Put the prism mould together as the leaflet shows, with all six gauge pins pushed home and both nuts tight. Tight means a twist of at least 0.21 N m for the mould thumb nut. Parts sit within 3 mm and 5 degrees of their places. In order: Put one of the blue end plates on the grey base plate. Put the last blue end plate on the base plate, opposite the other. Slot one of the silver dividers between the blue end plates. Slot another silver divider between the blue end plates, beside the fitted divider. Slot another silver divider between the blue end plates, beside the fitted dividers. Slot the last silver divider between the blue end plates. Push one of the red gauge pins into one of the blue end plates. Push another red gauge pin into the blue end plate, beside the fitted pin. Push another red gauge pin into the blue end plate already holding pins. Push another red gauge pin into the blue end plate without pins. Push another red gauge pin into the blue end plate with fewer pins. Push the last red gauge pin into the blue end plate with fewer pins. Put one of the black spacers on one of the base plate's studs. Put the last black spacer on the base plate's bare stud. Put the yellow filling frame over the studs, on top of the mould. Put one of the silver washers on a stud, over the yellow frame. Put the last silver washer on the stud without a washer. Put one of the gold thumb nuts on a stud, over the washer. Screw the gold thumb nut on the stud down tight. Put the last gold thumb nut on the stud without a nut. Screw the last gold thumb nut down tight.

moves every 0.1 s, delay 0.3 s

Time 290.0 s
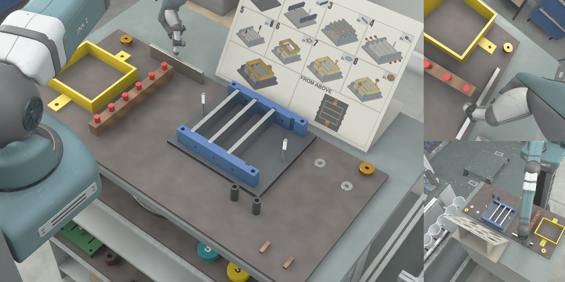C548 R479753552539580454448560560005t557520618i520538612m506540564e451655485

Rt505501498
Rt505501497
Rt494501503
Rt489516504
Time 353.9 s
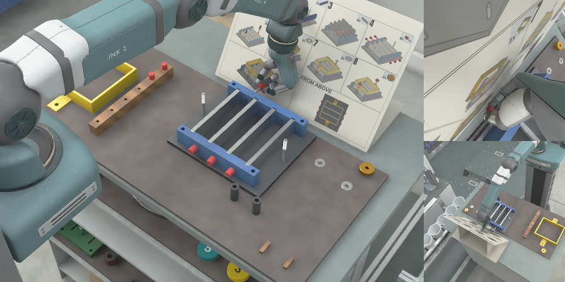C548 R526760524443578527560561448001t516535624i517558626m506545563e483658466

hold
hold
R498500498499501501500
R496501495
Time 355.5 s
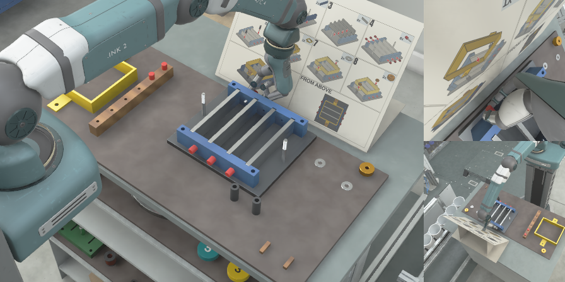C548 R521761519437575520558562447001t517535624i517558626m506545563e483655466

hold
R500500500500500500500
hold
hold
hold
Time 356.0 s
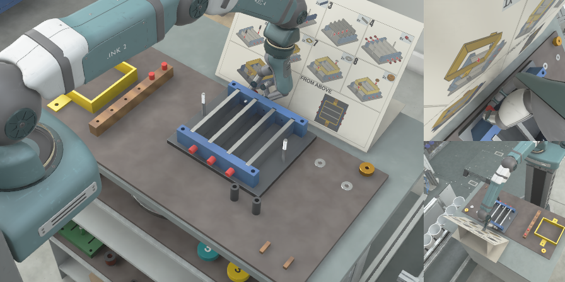C548 R522761519437575520558562447001t516535624i517558626m506545563e483656466

Rt502511497i501488496
Rt500503499i500496499
Rt500499500i500501500
Rt500497500i500503500
Rt501495500i500505500m500500501
Rt500491499i499509499m500498504
Rt499493500i499507500m500499509
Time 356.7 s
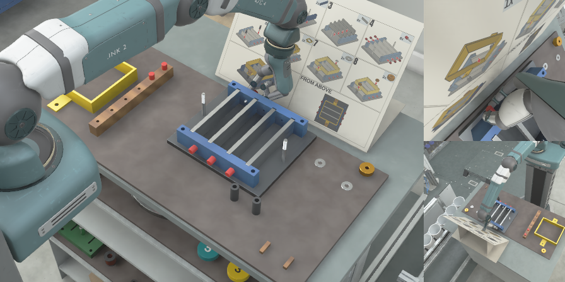C548 R522761519437575520558562448003t516534625i516559626m506545563e483656466

Rt499496500i499504500m500499508
R500500499m500500506
Ri499502500m500501507
R501497498501500499500m500502507
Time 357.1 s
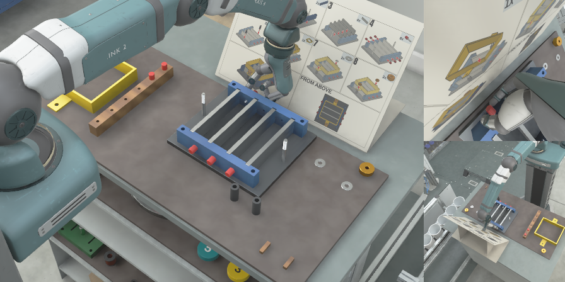C548 R522761519437575520558562448013t516526624i516566625m506543567e483656466

R505482495503501497500i499502500m500503506
R506469492507502493500m500502504
R493470494513501488500i500499500
R477477498517499484500i500499500m500499499
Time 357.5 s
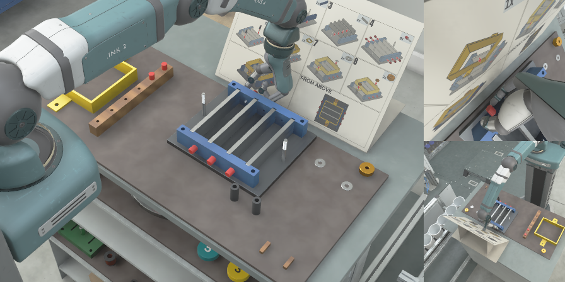C548 R522760519437575520558562448015t515525624i515568625m506543576e483655466

R466484501520497482500m500498497
R457492502524496479500m500498496
R449498502528495478500m500499498
R445502502530494478500m500500498
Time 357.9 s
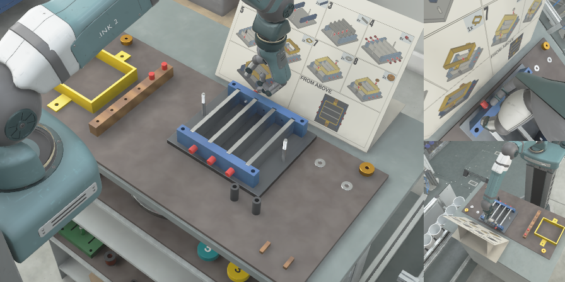C548 R519749518450580533568560458016t515525624i515568625m506545579e479629463

R444506504532493479500
R444509505534492480500
R445511505535492482500m500500499
R447514505534492485500
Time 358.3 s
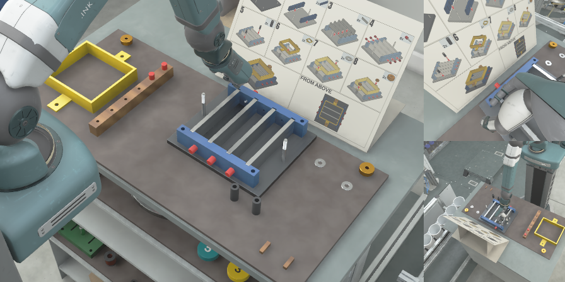C548 R500747520472574561588546485015t515525624i515568625m506543576e469615464

R450516505533491487500
R457517504530492489500
R466518502524493492500
R478521501516495496500
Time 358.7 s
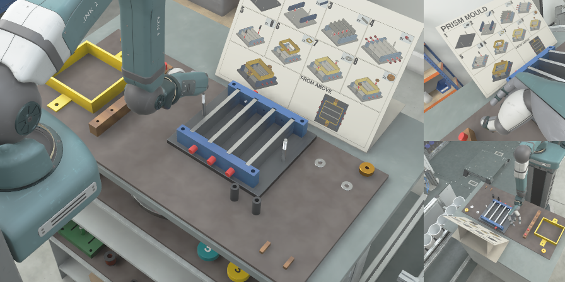C548 R479750523480545587597520512016t515525624i515568625m506543575e463635477

R488520501509498499500
R495512500
hold
R500501500500500500500
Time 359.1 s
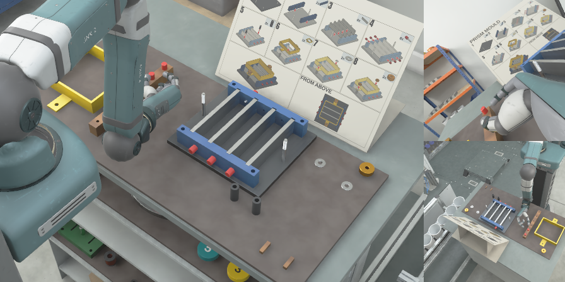C548 R464756525475517595597501526015t515525624i515568625m506543575e456663483

hold
R500501502
R498500508500499500500
R497500513500498500500
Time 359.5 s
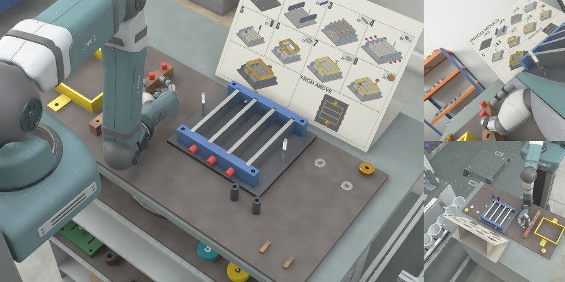C548 R463758525474513596596500526015t515525624i515568625m506543575e455668483

R497502513
R497503510499499500500
hold
R500500502
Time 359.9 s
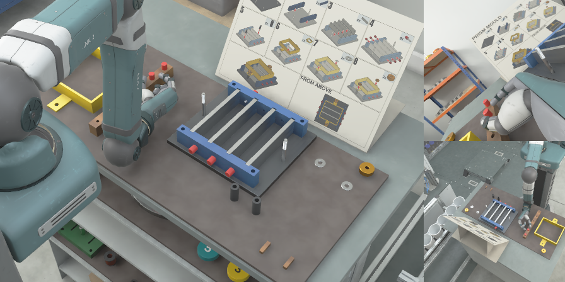C548 R462759529472513595596500528015t515525624i515568625m506543575e454667484

R500500500500500500500
hold
Rt500505500i500495500
hold
Ri500495500
Rt500504500i501495500
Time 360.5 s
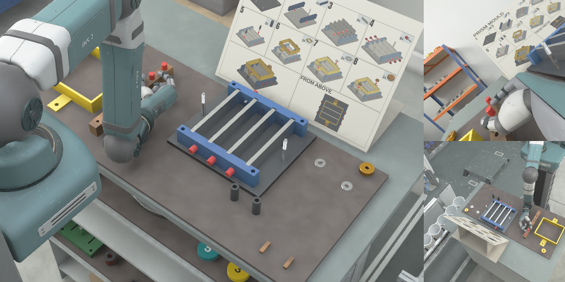C548 R461759531471514595596500529015t515525624i515568625m506543575e453667484

Rt500504500i501495500
Rt500504500i501495500
Rt499504500i500495500
Rt500504499i500496499
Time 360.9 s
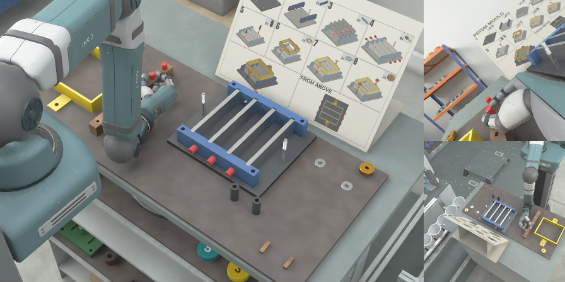C548 R461759531471514595596500529007t516531624i515562625m506543574e453667484

Rt500509497i501490496m500500497
Rt502515495i503485494
Rm500500497
Rt502516495i503485495m500500497
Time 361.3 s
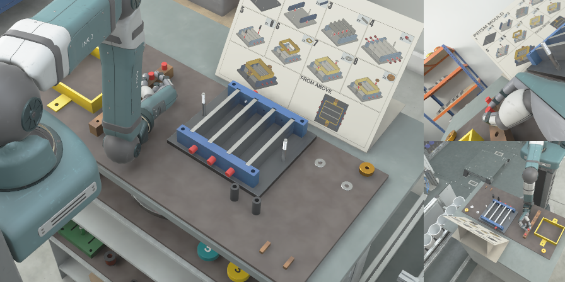C548 R461759531471514595596500529003t515533625i516559626m506543574e453667484

Ri502485494m500500497
Rt501515495m500500497
hold
Rm500500497
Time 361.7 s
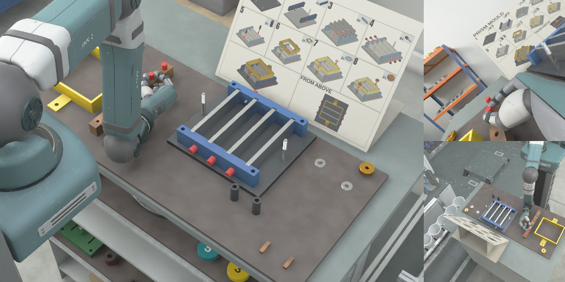C548 R461759531471514595596500529002t515534624i517557625m506543571e453667484

R500496500
R500486500t502515495m500500497
R500478500
R500477500m500501498
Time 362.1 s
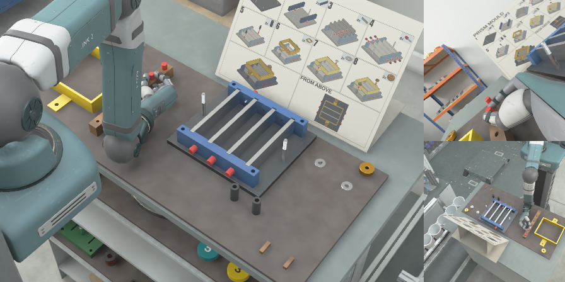C548 R461759531471514595596500529001t515534624i516557625m507544568e453667484

R500482500
R500490500
hold
hold
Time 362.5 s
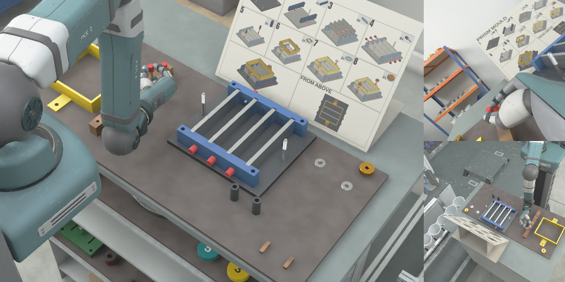C548 R461752531471514595596500529002t515534624i516557625m507544564e454660485

R514494498492503502500
R531488496482506505500
R545484494474509508500
R553485492470510511500
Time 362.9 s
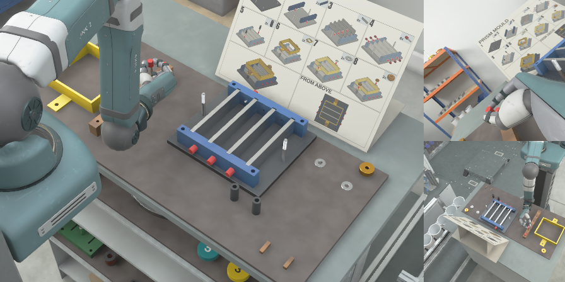C548 R461749531471514595596500529002t515534624i516557625m507545564e454657485

R558489491467510513500
R561494490466509515500
R563498490466509517500
R565501490467508519500
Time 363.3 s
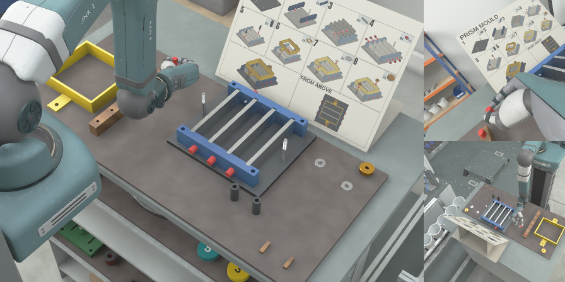C548 R479745528479542588597519514002t515534624i516557625m507545564e462632477

R566504490468507521500
R567508490470507522500
R560512491475506521500
R551516492479504519500
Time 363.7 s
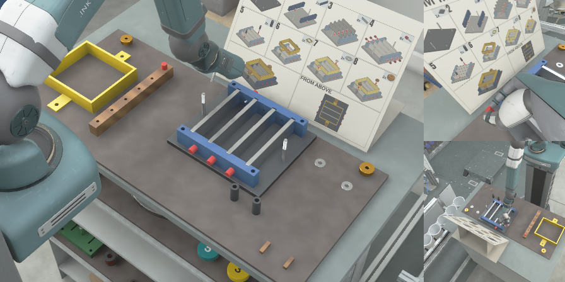C548 R503745524474573564589543487002t515534624i516557625m507545564e469616464

R540518493483503516500
R532519495487503513500
R523519497491502510500
R511519498495501505500
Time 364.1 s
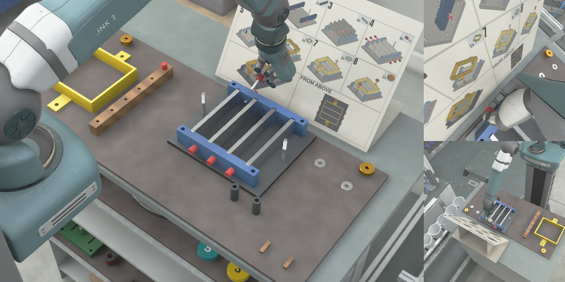C548 R527750519454581538571558461002t515534624i516557625m507545564e482632462

R503516500
hold
hold
hold
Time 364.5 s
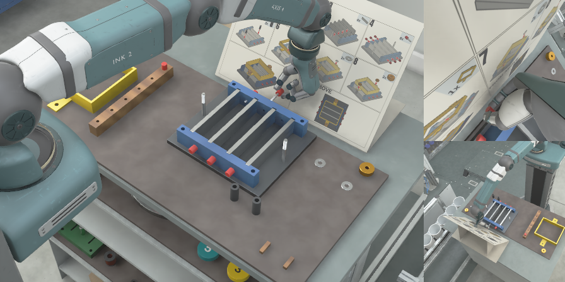C548 R537759517443577528560562450002t515534624i516557625m507545564e488659461

R500500500
hold
hold
R499500499500501500500
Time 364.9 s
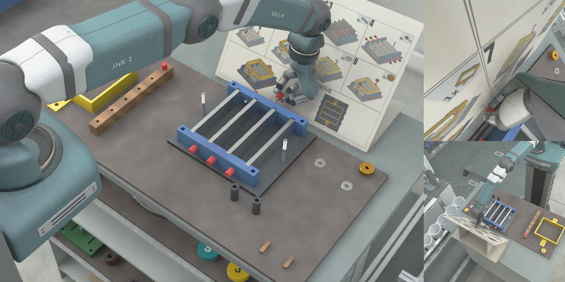C548 R537761517443578528560562450002t515534624i516557625m507545564e488662461

R498500498499501501500
R498500498
R498500498
R498500498
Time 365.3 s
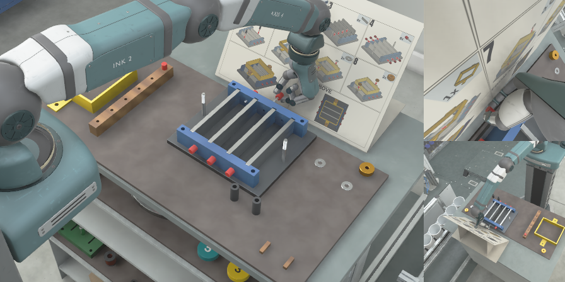C548 R537761517444578528560562450002t515534624i516557625m507545564e488661461

R498500497
hold
hold
hold
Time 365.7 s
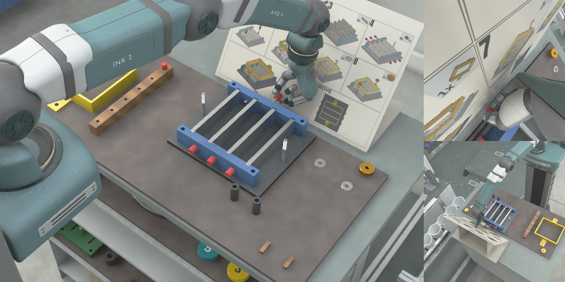C548 R536761516443577528559562449002t515534624i516557625m507545564e488660461

R498500498500501499500
R496500495501501499500
R495499493
R495499493500500501500
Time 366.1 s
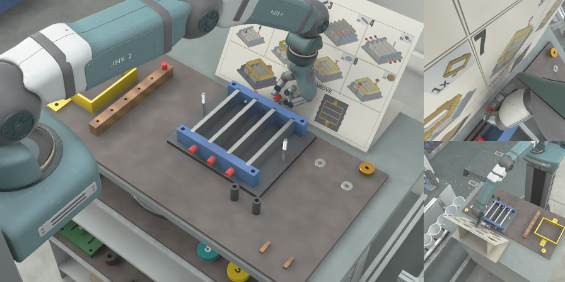C548 R536761515443577528559562449002t515534624i516557625m507545564e488659461

R495500493498498503500
R496500494497496504500
R497501495496495506500
R497501496496494506500
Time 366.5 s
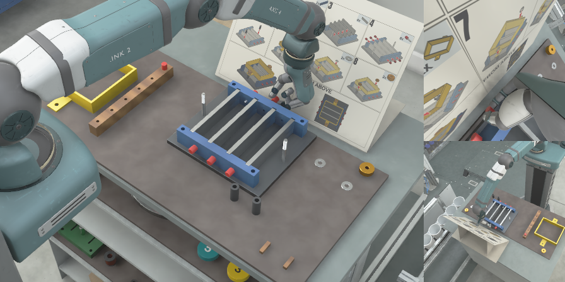C548 R534761513444578529559562449002t515534624i516557625m507545564e488653461

R498501497497496504500
R499500498
hold
R500500499500500500500
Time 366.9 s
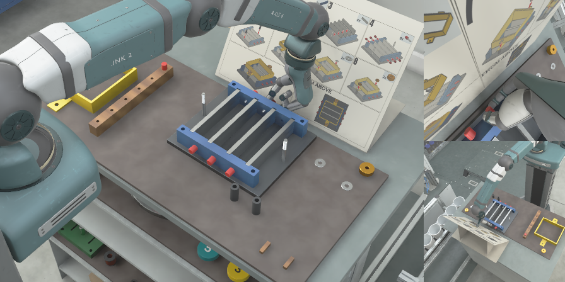C548 R532761511436574521558564450002t515534624i516557625m507545564e488658461

R500500499
Rt502512496i502489496m500500499
Rt501504499i501496499
Rt500499500i500501500m500500501
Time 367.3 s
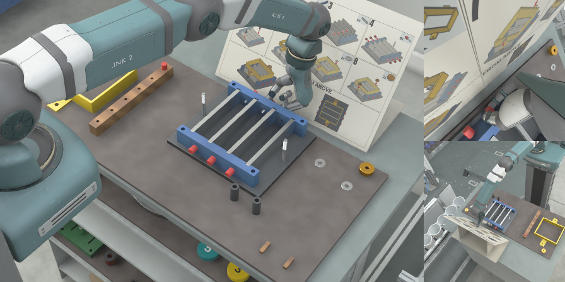C548 R532761510435573519558564450002t515534624i516557625m507545564e488660461

Rt500497500i499503500m500500501
Rt500495500i499505500
Rt500491500i499509500m500501504
Rt500494500m500500506
Rt500497500i500504500m500499506
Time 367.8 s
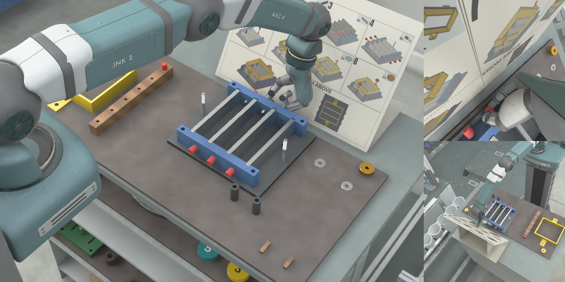C548 R532761510435573519558564450006t515532624i516560626m507545564e488660461

Ri500503500m500498508
Rm500500509
Ri500503500
Ri499503500m499502505
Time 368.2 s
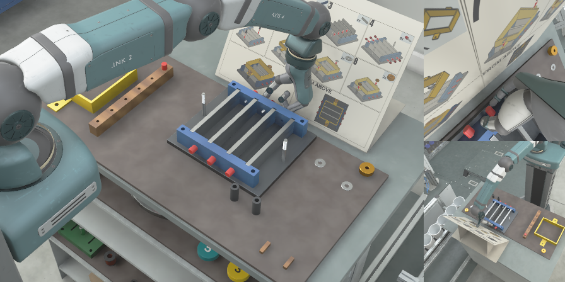C548 R531761511435573519558564450015t515525624i516566625m506543570e488660461

R500499498m499501504
R504488495502501498500
R507478495504502495500i499502501
R501475502506503493500i500500501
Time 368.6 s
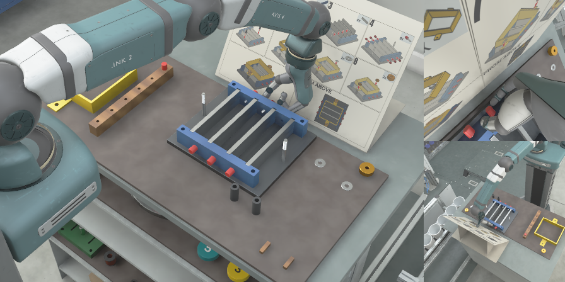C548 R531761511435573519558564450016t515525624i516567625m506543578e488660461

R490480512506502492500i500498500m501500499
R480490523503502495500m501500498
R475499529500503498500m500499497
R477506529
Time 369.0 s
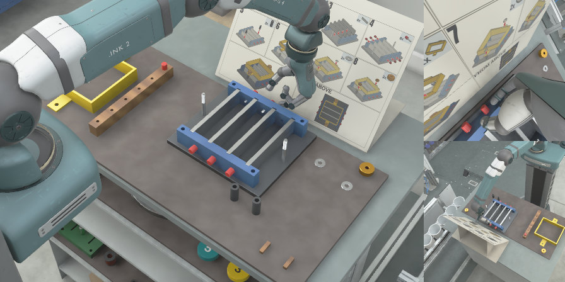C548 R532753511441577525562563452017t515525624i515570626m506544580e488647460

R481510524500502499500m500499498
R489514513m500500498
R497515504500501500500
R500510500
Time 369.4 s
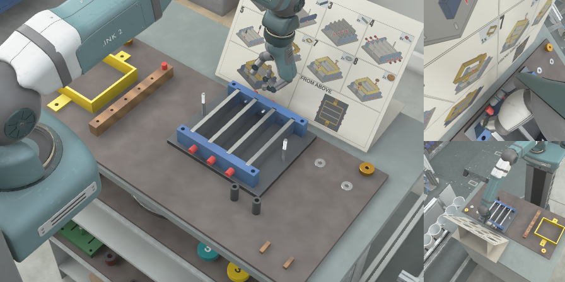C548 R523753522445578528562561451015t515525624i515568625m506543577e482643465

Rm500501499
hold
Rm500500499
hold
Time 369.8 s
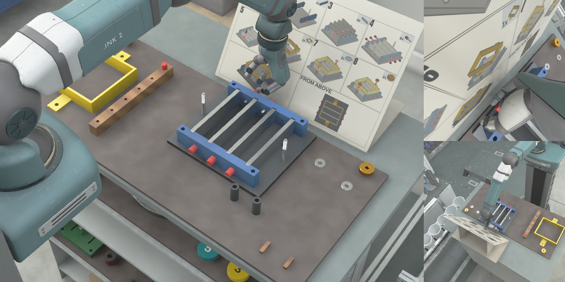C548 R521758525445579528562561450016t515525624i515568625m506543576e481648467

R500500498
R499500496
R498500496
R498500496
hold
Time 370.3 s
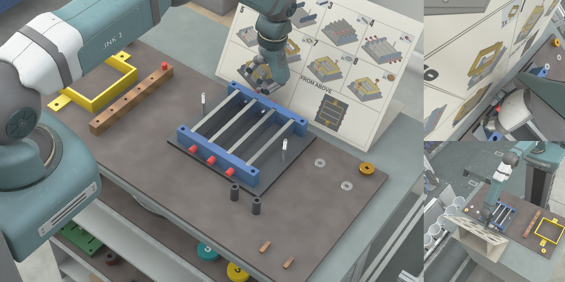C548 R521758524445579529562561450016t515525624i515568625m506543574e481647467

hold
hold
R500484502
R498471504502499498500
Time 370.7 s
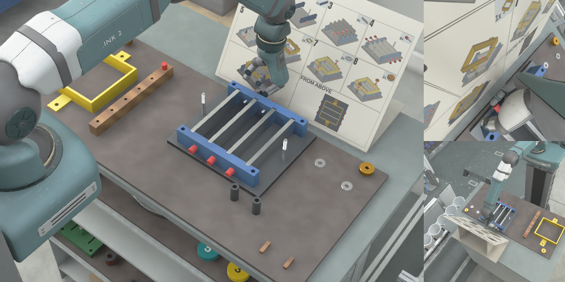C548 R521758523445579529562561450016t515525624i515568625m506543574e481646467

R486474505510498491500
R473485503518496485500
R463491503523495481500
R458496504527495480500
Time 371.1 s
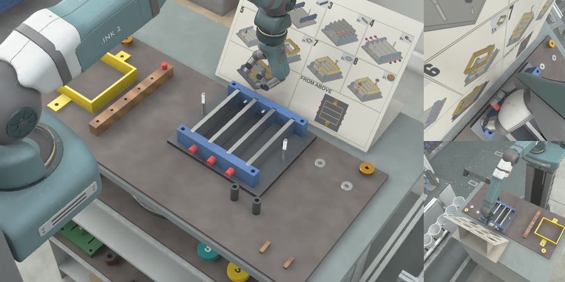C548 R521752524446579529563561451016t515525624i515568625m506543574e480640466

R455501504529494479500
R455505504531494479500
R455507505532493480500
R455509506533493482500
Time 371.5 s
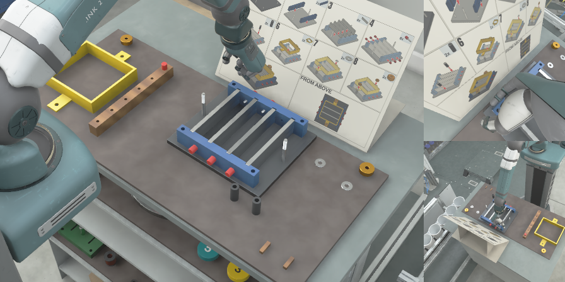C548 R507747527464578551581554475016t515525624i515568625m506543574e471619465

R456511506533493483500
R457514506533493485500
R462515505530493487500
R467516504526494490500
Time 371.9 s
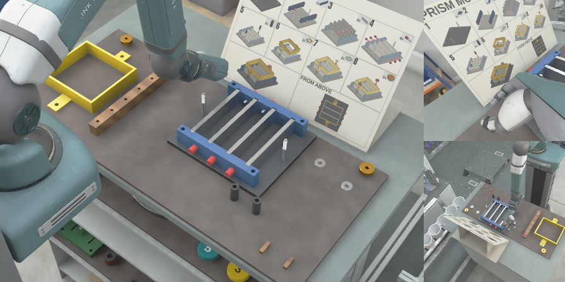C548 R489748530478557579595532503016t515525624i515568625m506543574e465625472

R476518503520495493500
R486521502513497496500
R494518501
R498509500502500500500
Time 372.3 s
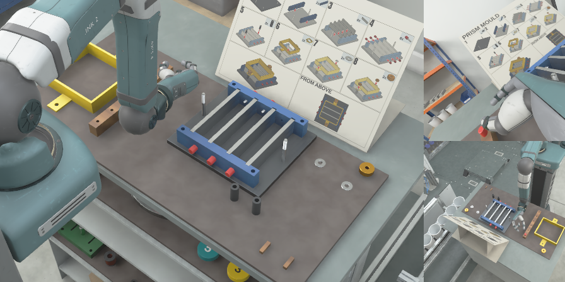C548 R474752533478525594598507521016t515525624i515568625m506543574e460652482

R499502500501500500500
hold
hold
R499501507500499500500
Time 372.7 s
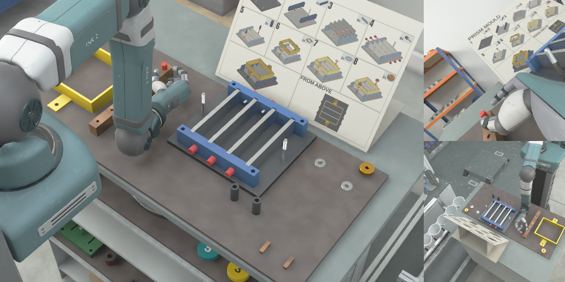C548 R470758534476514596597500524016t515525624i515568625m506543574e457666483

R498501513
R497502514500498500500
R497503511
R499502507
